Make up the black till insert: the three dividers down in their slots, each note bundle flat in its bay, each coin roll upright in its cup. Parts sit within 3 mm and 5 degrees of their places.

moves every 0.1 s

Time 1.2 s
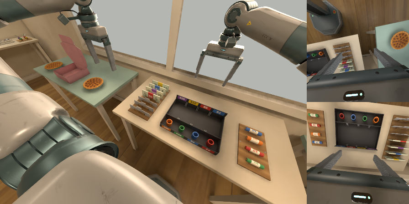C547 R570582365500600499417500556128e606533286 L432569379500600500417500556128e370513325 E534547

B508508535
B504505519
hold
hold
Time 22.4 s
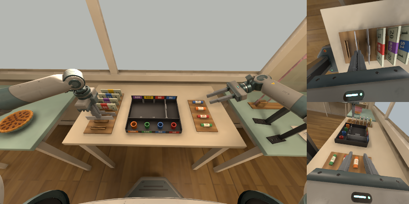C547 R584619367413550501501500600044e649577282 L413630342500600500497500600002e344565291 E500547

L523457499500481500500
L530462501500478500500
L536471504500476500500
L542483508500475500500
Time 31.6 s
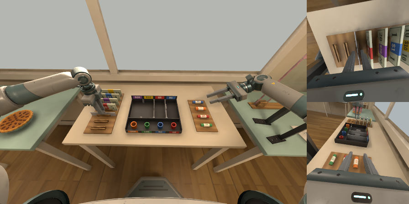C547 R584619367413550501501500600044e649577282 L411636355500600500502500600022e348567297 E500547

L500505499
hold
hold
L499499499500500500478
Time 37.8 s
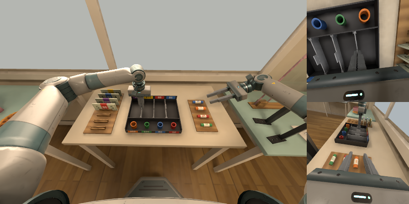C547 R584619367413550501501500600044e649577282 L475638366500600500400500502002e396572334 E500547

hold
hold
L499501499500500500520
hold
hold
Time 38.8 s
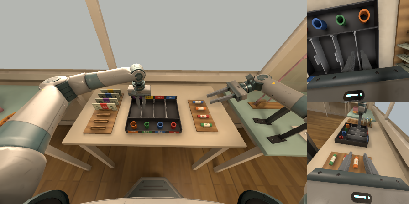C547 R584619367413550501501500600044e649577281 L475637366500600500400500502022e396572334 E500547

L490464502500508500504
L482463505500513500500
L474467508500518500500e484476496
L467477510500522500500e480482493
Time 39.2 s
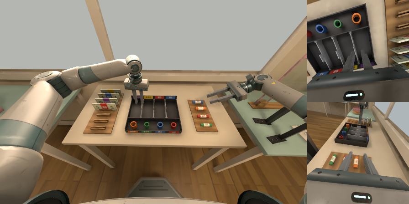C547 R584619367413550501501500600044e649577281 L471626367500600500401500514026e393565333 E500547

L463484512500524500500
L459491513500525500500
L458494514500525500500
L458496514500525500500
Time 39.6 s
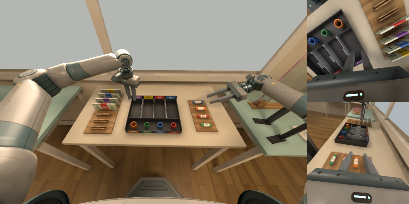C547 R584619367413550501501500600044e649577281 L459622372500600500409500541026e385562330 E500547

L457497514500525500500
L457497514500525500500
L457497514500525500500
L457497514500525500500
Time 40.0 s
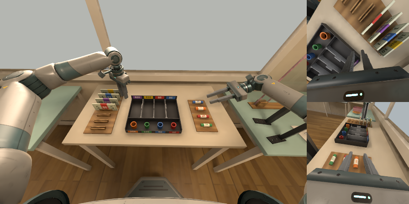C547 R584619367413550501501500600044e649577281 L445622377500600499424501564026e377561325 E500547

L457497514501525501500
L457498514501525501500
L457498514501525500500e485494490
L457497514500525500500
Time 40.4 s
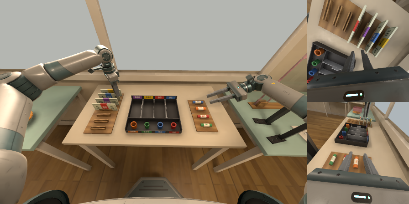C547 R584619367413550501501500600044e649577281 L432621381500600500444500583026e371560321 E500547

L457497514500525500500
L457496515501525500500
L457498514501525500500
L457498514501525500500
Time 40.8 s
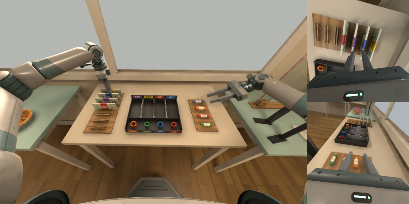C547 R584618367413550501501500600044e649577281 L418619386500600500470500595026e367558318 E500547

L458500514500525501500
L461503512500523501500
L467506510500520500500
L478508507501514500500
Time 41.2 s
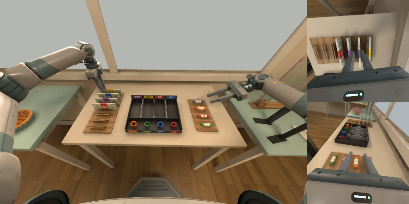C547 R584618367413550501501500600044e649577281 L406620391500600499495501600026e365558316 E500547

L487508504
hold
hold
L499500499
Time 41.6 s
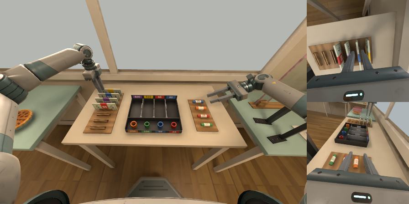C547 R584618367413550501501500600044e649577281 L402622392500600500502500600026e364559315 E500547

hold
hold
L500506499
L500512499
L501520499e504507503
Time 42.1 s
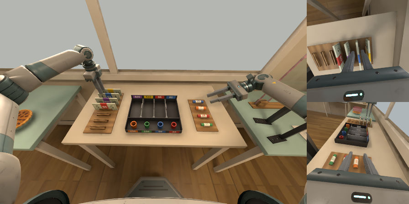C547 R584618367413550501501500600044e649577281 L403625392500600500502500600026e364560315 E500547

L500524499
L500521499
L500515499500500500500
hold
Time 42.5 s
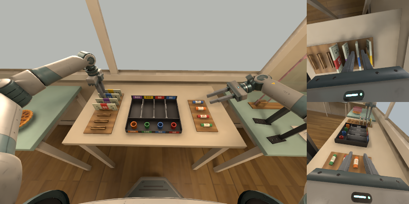C547 R584619367413550501501500600044e649577281 L403632392500600500502500600026e365563315 E500547

L500503499
hold
L500500499500500500474
hold
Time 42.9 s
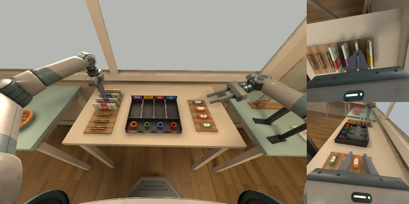C547 R584619367413550501501500600044e649577282 L403633392500600500502500600007e365564315 E500547

L500499499
hold
L500498499
L500493499
L500485499
L503471498499497499500
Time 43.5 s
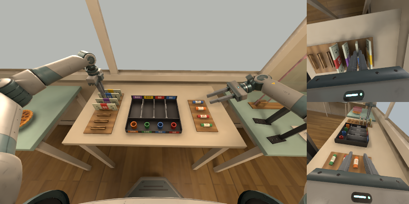C547 R584619367413550501501500600044e649577281 L403630392500600500502500600007e365563316 E500547

L508459497498493498500
L516449496497488496500
L525446494495483495500
L536454490494480495500e514481512
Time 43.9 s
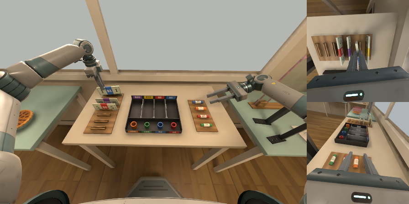C547 R584619367413550501501500600044e649577281 L409615391504600497488504599007e366558317 E500547

L546466486494478494500e515487513
L555481482494477494500e516495513
L562491479493477494500e516501512
L566498477493477494500
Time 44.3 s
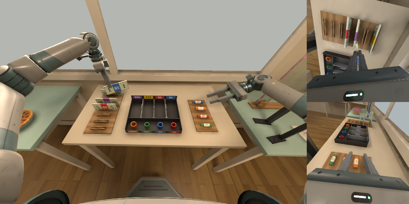C547 R584619367413550501501500600044e649577281 L426609386511599492464512593007e370554321 E500547

L568501477493477493500
L569501476494477493500
L569501476494477493500
L569501476494477493500e520507513
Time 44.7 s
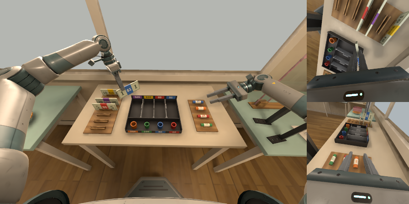C547 R584619367413550501501500600044e649577281 L449609379521597490443521579007e376557324 E500547

L570500477493477493500
L570501477493477493500
L571501477493477493500
L571501476494477493500
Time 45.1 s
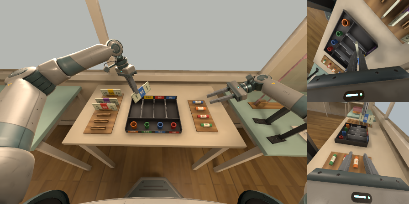C547 R584619367413550501501500600044e649577281 L472610372530595489426530560007e382559328 E500547

L571500476494477493500e528508514
L571500476494477493500e530508514
L571500477494477493500e532508514
L572500478494477493500e534507514
